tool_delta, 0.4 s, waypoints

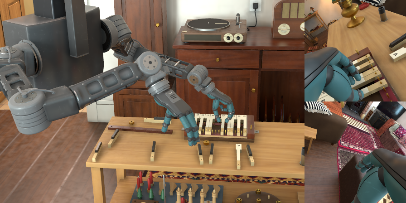R 55 674 1340, 0 100 0, 76 0 -64, 96, tips 15 -12 123, 21 106 124, 4 106 125, -13 107 122. L 272 944 2005, 2 99 -13, -99 3 12, 18, tips 15 -30 125, 23 -64 125, 6 -63 125, -10 -40 66. Base. Camera 1019, -2 39 92, 100 4 0

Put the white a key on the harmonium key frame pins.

R500500500 L648462500497491502502t500501500i500499500m500499500r500500499
